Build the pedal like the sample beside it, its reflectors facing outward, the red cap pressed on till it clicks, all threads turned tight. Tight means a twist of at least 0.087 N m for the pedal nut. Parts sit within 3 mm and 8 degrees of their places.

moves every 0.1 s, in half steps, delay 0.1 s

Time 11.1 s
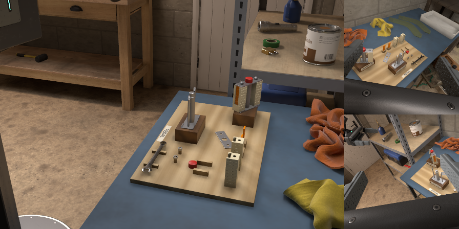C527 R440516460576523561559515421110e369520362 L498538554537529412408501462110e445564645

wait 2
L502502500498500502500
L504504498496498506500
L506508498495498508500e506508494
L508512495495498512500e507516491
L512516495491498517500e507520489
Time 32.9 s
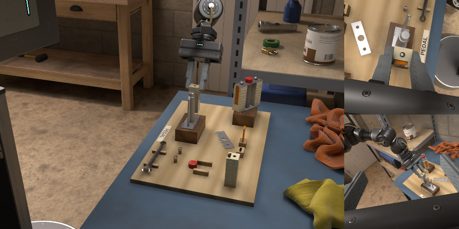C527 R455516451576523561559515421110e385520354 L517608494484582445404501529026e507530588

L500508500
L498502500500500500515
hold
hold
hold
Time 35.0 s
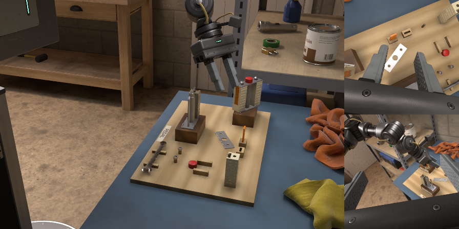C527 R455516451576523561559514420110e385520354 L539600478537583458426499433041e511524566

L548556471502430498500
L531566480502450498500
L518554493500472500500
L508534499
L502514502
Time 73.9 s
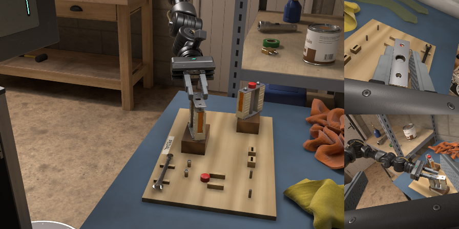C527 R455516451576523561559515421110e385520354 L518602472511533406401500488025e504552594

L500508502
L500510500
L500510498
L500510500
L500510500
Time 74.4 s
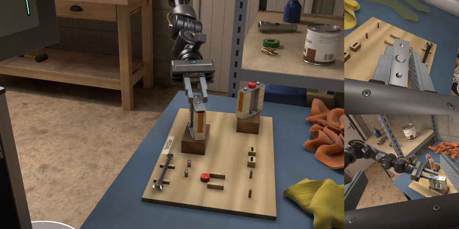C527 R455516451576523561559515421110e385520354 L518605473511533406401500488025e504554594

L500510500
hold
L500500500
hold
hold
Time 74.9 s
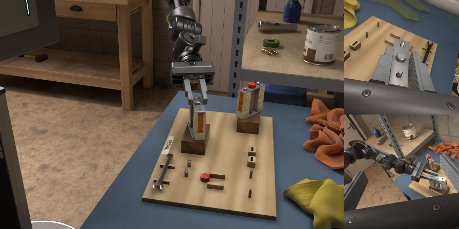C527 R455516451576523561559514421110e385520354 L518606473511533406401500488025e504555594

hold
hold
hold
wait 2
L500500500500500500540
L500500500502500500540
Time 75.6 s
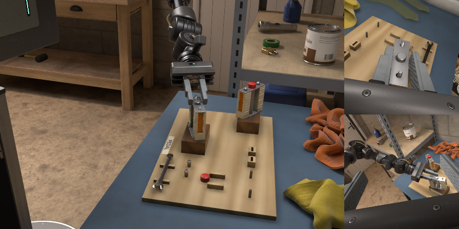C527 R455516451576523561559515421110e385520354 L518606473511533406401500488025e504554594

L500500500502500500540
L500500500500500500540
L498500500500500500530
hold
hold
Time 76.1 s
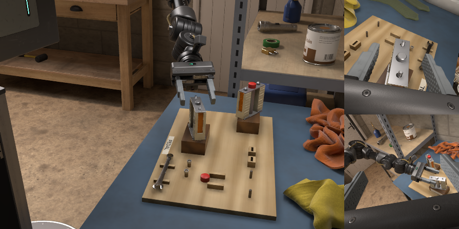C527 R455516451576523561559515421110e385520354 L518606473511534407401500488071e504554594

hold
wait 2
L502500502
L504500504500502502500
L505502510504504502500
L505504516510508501500
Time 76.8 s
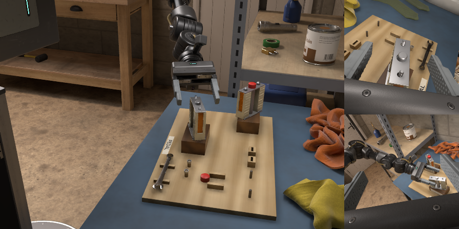C527 R455516451576523561559515421110e385520354 L519606473510534407401500489084e503554594

L505512520520514501500
L506522524528520500500
L504534524532522500500
L504548522534522500500
L501558516534524500500
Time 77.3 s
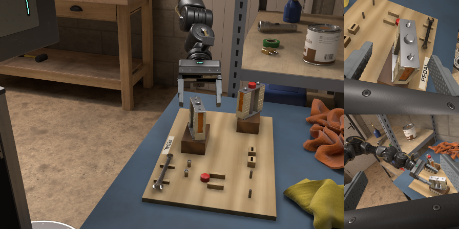C527 R455516451576523561559515421110e385520354 L520612479497553415400500504084e505548593

L499562510532522498500
L498564506524518496500
L498560504518512497500
L498550504e508506471
L500536502504502500500e505510482
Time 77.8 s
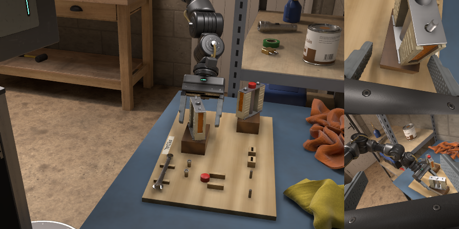C527 R455516451576523561559515421110e385520354 L520627481486570430402499519084e509546582

L500522500
L498512500
hold
hold
hold
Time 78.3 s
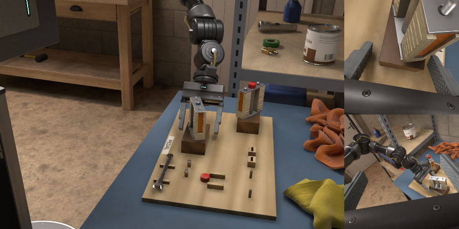C527 R455516451576523561559515421110e385520354 L520631481486571431402499520084e510548579

L500500500500500500469
hold
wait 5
L502500502500500500490
L500500506
L499500514500502500500
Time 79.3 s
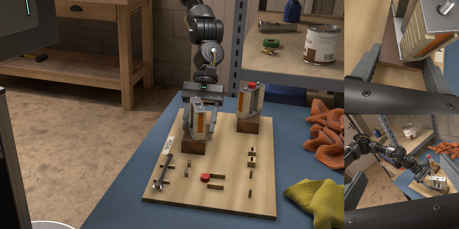C527 R455516451576523561559515421110e385521354 L520631481485571431402499520060e510548579

L498500522500504500500
L496500532500506500500
L496500534500506500500
L495500536500506500500
L494500534500506500500
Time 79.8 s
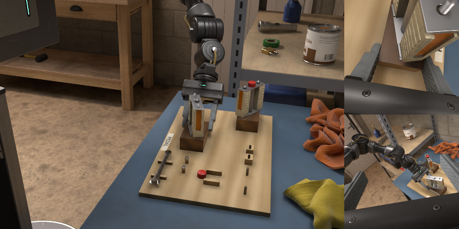C527 R455516451576523561559515421110e385521354 L519631485483571431403499523060e509547582

L492500535500506500500
L494500532500506500500
L494500530500506500500
L496500524
L497500516
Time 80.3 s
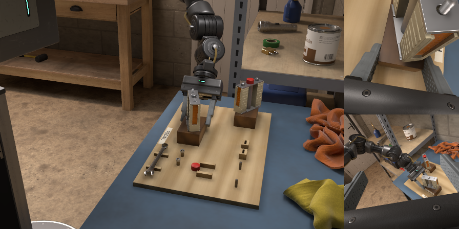C527 R455516451576523561559515421110e385521354 L518631492480571432404499528060e507546587

L497500510500502500500
hold
hold
hold
L500500502500500500500
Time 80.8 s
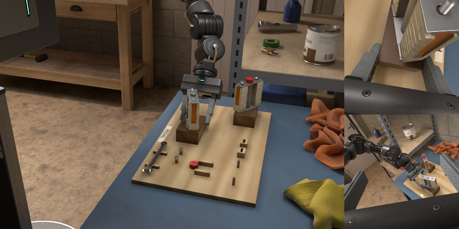C527 R455516451576523561559515421110e385521354 L518631494479570432404499529060e507546588

hold
hold
hold
L500500500
hold
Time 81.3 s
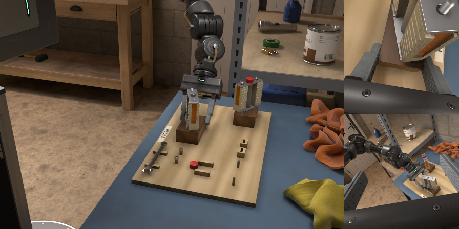C527 R455516451576523561559515421110e385521354 L518631494479570432404499529060e507546588

hold
hold
L500500500500500500518
hold
hold
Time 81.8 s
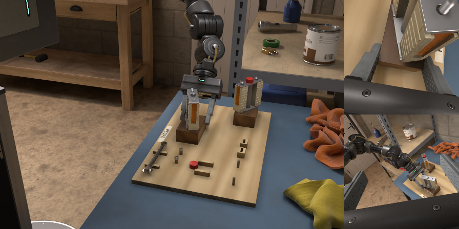C527 R455516451576523561559515421110e385521354 L518631494479570432404499528060e507546588

hold
hold
hold
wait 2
L498492504
L498478506
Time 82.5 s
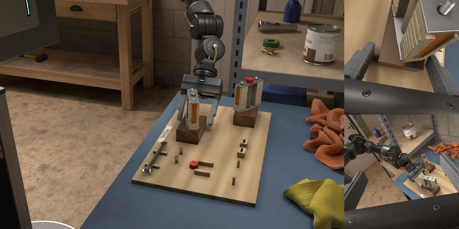C527 R455516451576523561559515421110e385521354 L518632493479570432404499529078e507546588

L498448504
L498420502
L500394496502496498500
L499388490506488500500
L498398474512468499500e494438504
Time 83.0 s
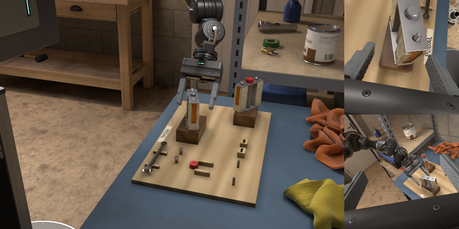C527 R455516451576523561559515421110e385521354 L518616494481571432404500527078e505539593

L497416460520448499500
L494448448528430500500
L492474440532420502500
L490496439533414508500
L488502439531412512460e515426313
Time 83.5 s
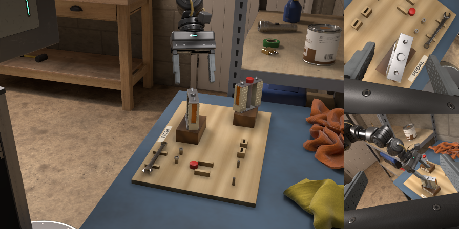C527 R455516452576523561559514421110e385521354 L517599484510583445402499480078e508523582

L484504439527410516460e496432302
L480504441525412520460
L478506443522412527460
L476510442518410529464
L474530440514410531500
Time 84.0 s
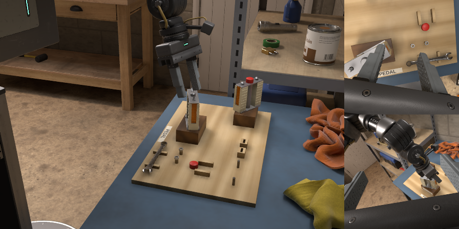C527 R455516451576523561559515421110e385520354 L513599469525595482444499417042e506510537

L472552440510414531500e470536390
L474580444504422530500e478554411
L479596451500434524500
L486598469497456516500
L493584484497478508500
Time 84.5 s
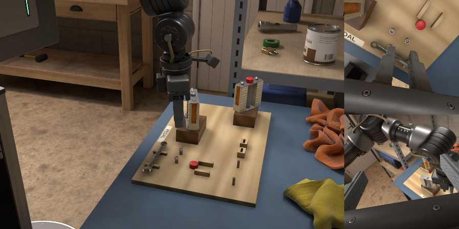C527 R455516451576523561559515421110e385520354 L506614454504600501513500401020e501522511

L498556494498492502500
L500530498
L500510500
hold
L500500500500500500500
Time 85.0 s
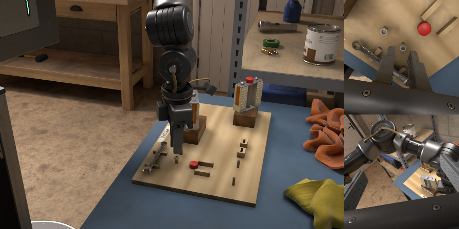C527 R455516451576523561559515421110e385520354 L505628452500600500523500403020e501532508

hold
hold
L500502500
L502508498
L502520498500498500500
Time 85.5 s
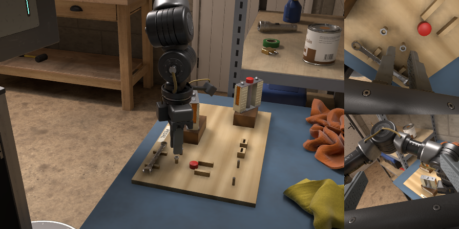C527 R455516451576523561559515421110e385520354 L505628452500600500523500403020e501532508

L502528498
L502524500
L502514500
L500506500
hold
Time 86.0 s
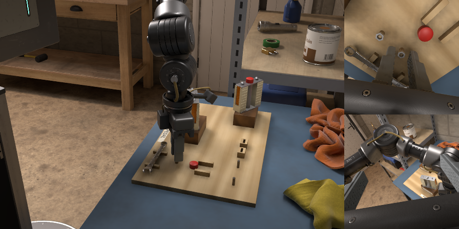C527 R456516451576523561559515421110e385520354 L506633452500600500524500403020e500536506

hold
L500500500500500500480
hold
hold
hold
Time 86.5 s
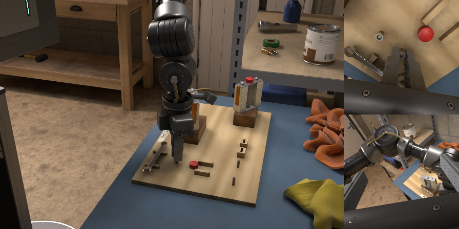C527 R455516451576523561559515421110e385520354 L506633451500600500524500403009e500536506

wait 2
L500490500
L500478502500498500500
L502448506500488500500
L505420514500470500500
L510394527500438500500e511426539
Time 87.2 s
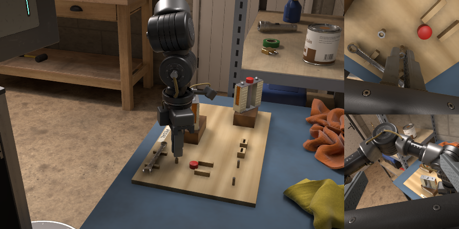C527 R455516451576523561559515421110e385521354 L506629452500600500527500404009e501533508

L515388541500408500500e509414549
L517394549500392500500e506412556
L517412549500386502500e502424552
L517444549500384502500e503448548
L519472549500384502500e509474545
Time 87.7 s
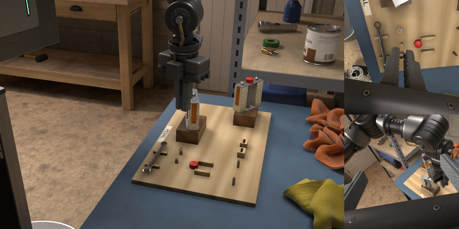C527 R455516451576523561559514421110e385521354 L509603462501600499586499450009e503514520

L519492549500384502500e513492547
L520500551500384500500e513498545
L519500549500388500500e513502543
L517500545500394500500e513508543
L512506533500420500500
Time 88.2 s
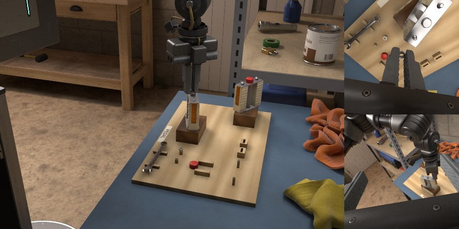C527 R456516451576523561559515421110e385521354 L514599474500600500588500547009e506510532

L508514522500450500500
L503520510500476500500
L500522502
L500514500
hold
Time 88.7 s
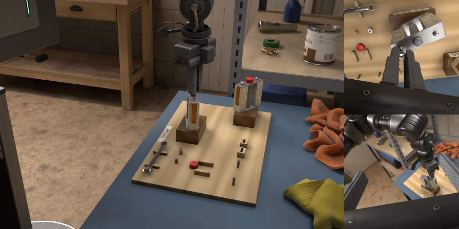C527 R455516451576523561559515421110e385521354 L516603479500600500562500579009e508514537

L500502500500500500500
hold
L500500500
L500500500
L498502500500500502500
L498506500
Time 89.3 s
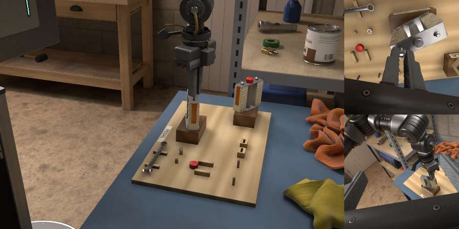C527 R455516451576523561559515421110e385521354 L516604479500600500562500579009e508515537

L500508500
L500508500
L500508500
L500510500
L500510500
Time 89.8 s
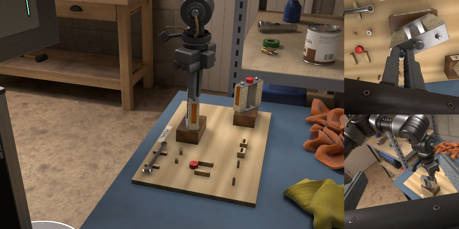C527 R455516451576523561559515421110e385521354 L516605479499600500562500579009e508516536

L500508500
hold
hold
L502502500
hold
hold
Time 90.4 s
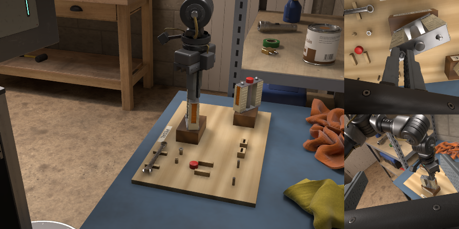C527 R455516451576523561559514421110e385521354 L516606479500600500562500579009e509517536

hold
hold
hold
L500502500500548500500
L500504500500596500500
L500504500500624500500e493480492
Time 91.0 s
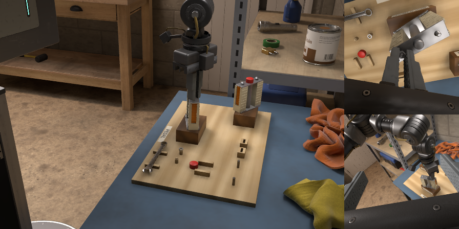C527 R455516451576523561559514421110e385521354 L516606479500600500576500565009e508517536

L500506500500626500500
L500506500500628500500e491478493
L500506500500626500500
L500506500500626500500e489476489
L500506500500626500500
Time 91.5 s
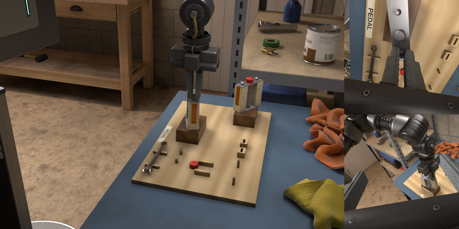C527 R455516451576523561559514421110e385521354 L516606479500600500592500462009e507511535

L500506500500628500500e496492494
L500506500500628500500e500502498
L500506500500626500500e502506500
L500506500500626500500
L500506500500624500500e502504500
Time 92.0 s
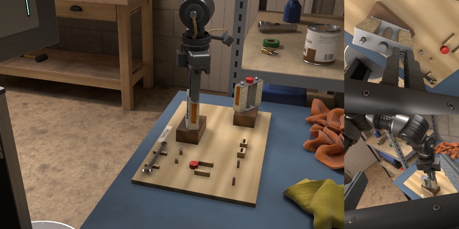C527 R455516451576523561559514421110e385521354 L516606479500600500507500400009e505508533

L500506502500626500500
L500506502500626500500e504508504
L500506502500628500500
L500506502500626500500e502506502
L500506502500626500500
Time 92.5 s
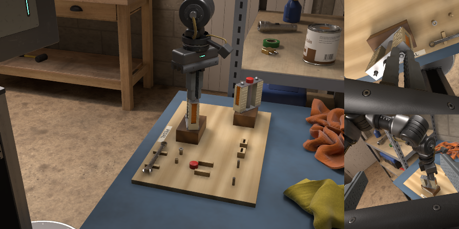C527 R455516451576523561559514421110e385521354 L516606479500600500414500449009e505508533

L500506502500626500500e504510504
L500504502500626500500
L500504502500626500500e504508504
L500502502500626500500
L500502502500626500500e502504502
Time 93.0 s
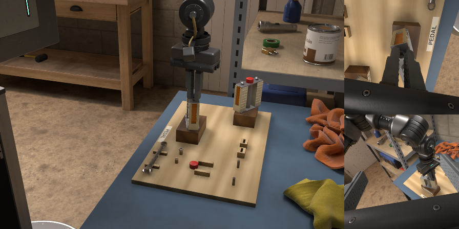C527 R455516451576523561559515421110e385521354 L516606479500600500416500554009e505508533

L500502502500618500500
L500502502500576500500
L500502502500532500510
L500502500500506500507
hold
